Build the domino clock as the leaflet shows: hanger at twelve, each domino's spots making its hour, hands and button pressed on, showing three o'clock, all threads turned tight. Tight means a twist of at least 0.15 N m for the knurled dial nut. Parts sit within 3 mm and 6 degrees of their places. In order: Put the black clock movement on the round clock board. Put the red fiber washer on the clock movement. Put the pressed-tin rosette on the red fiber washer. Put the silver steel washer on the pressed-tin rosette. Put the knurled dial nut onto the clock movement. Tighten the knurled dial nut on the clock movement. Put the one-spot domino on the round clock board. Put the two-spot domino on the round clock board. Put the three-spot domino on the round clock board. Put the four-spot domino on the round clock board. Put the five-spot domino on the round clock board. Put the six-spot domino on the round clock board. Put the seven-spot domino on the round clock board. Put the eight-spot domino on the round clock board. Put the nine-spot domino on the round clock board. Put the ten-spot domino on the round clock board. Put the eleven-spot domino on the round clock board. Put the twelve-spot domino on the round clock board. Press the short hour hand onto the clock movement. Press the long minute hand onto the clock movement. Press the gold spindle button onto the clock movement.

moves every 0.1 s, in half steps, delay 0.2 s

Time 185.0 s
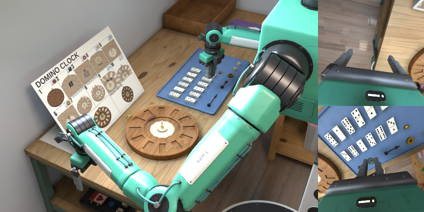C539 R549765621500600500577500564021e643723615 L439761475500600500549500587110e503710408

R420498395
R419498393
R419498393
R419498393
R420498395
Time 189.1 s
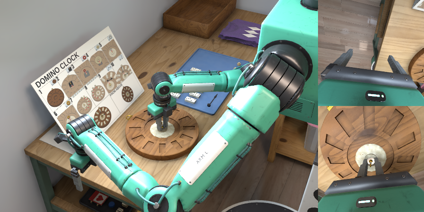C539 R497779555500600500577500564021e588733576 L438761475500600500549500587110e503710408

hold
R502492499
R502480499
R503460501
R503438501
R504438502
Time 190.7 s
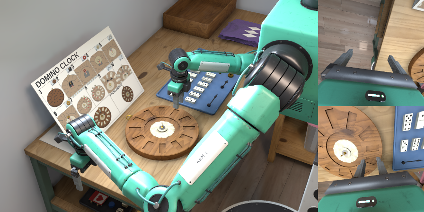C539 R516765578499600500541500591034e605730601 L439761475500600500549500587110e503710408

R589498605500438500500
R590498602499438498500
R589498605500438500503
R590500606500440500500
R589500605500440500500
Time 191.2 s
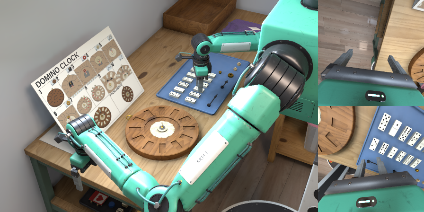C539 R539765605500600500486500599034e631716625 L439761475500600500549500587110e503710408

R588500603500440500500
R588504603500438500500
R586512600500440500500
R582524597500444500503
R572536585500450500500
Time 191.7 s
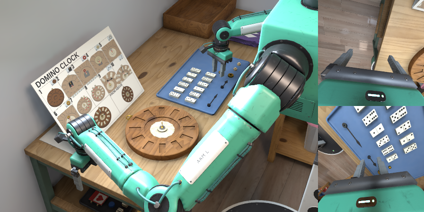C539 R563766633500600500436500576037e654693639 L439761475500600500549500587110e503710408

R556542564500462500500
R537540540500474500500
R520532521503486501500
R507522507
hold
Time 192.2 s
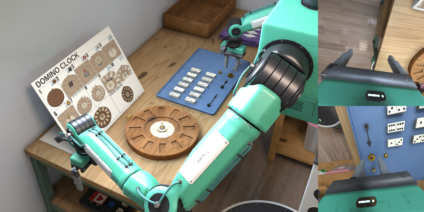C539 R579775653500600499411501546040e663681642 L439761475500600500549500587110e503710408

R501502497500500500500
hold
hold
hold
hold
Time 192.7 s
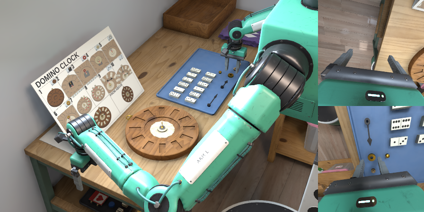C539 R580779654500600500410500543040e663682641 L439761475500600500549500587110e503710408

hold
R501498497
R500498496
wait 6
R499502503
R499510503
R498522501
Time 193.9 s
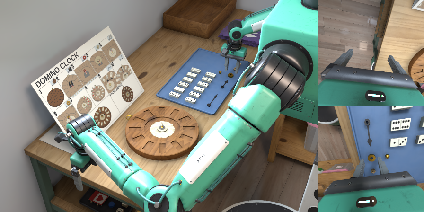C539 R580779653500600500410500543040e663682641 L439761475500600500549500587110e503710408

R500530500
R502524499
R502514499
R502506499
R502502499500500500476
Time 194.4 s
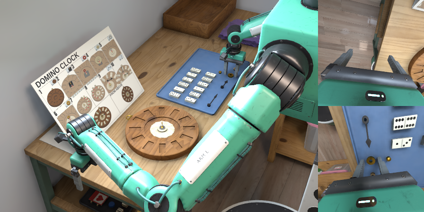C539 R580785654500600500410500543040e661686640 L439761475500600500549500587110e503710408

hold
hold
hold
R500496500
R502486499
R501472497
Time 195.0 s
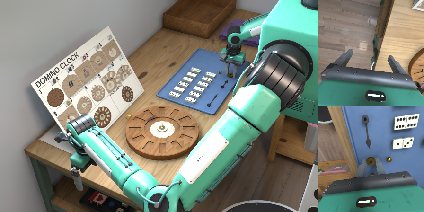C539 R580785654500600500410500543027e661687640 L439761475500600500549500587110e503710408

R499444494500498500500
R493422488500494500500
R479416473500484500500
R463426452500472500500
R444454429500458500500
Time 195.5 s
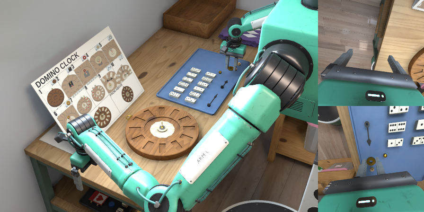C539 R578773653500600500409500540027e663681642 L439761475500600500549500587110e503710408

R429478410500446500500
R419494397500438500500
R416496397500436500500
R415498395498436501500
R413498392498436501500
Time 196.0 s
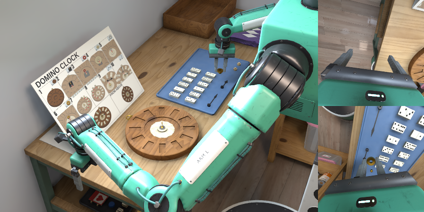C539 R561764632500600500400500497027e653688642 L439761475500600500549500587110e503710408

R415498395501438502500
R413498392501436502500
R415498395498436501500
R415498395498436501500
R414498393500436500500
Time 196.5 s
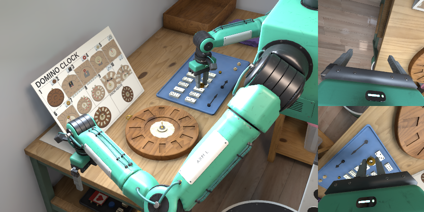C539 R537764604500600500419500441027e628704636 L439761475500600500549500587110e503710408

R415498395501436502500
R415498395499434503500
R418498396498436501500
R420498399498440501500
R425498407499444503500e403498436
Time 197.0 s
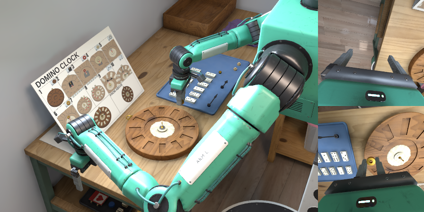C539 R514765576500600500467500406027e597709625 L438761475500600500549500587110e503710408

R440502427499454503500
R460506447499468503500
R479510471498482501500
R492512486500490500500
R498508497
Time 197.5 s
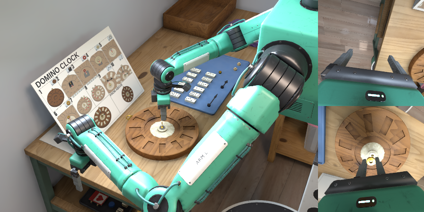C539 R498766556500600500507500400027e575708611 L438761475500600500549500587110e503710407

hold
hold
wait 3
R505498504
hold
hold
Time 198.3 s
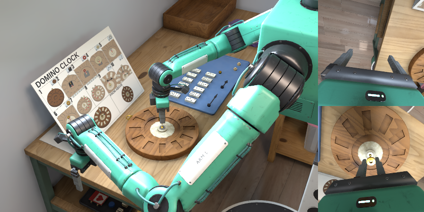C539 R497767555500600500510500401027e573709609 L438761475500600500549500587110e503710407

hold
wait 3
R501512502
R499524503
R501532502
R502530499
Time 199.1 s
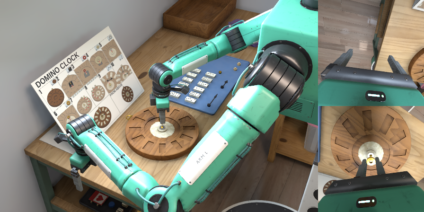C539 R497769556500600500510500400027e573709609 L438761475500600500549500587110e503710407

R503524501
R503516501
R503512501
R503510501
hold
